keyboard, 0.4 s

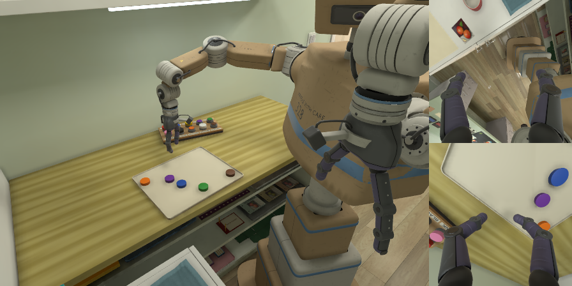R -186 566 913, -3 100 1, -22 1 -98, 48, tips 0 -33 146, 0 32 147. L 193 291 291, 0 100 0, -17 0 98, 126, tips 0 75 146, 0 -74 147. Base. Camera 661, -2 52 85, 100 3 0

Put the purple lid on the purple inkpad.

R> a8 f20 s83 q1 l1 x1
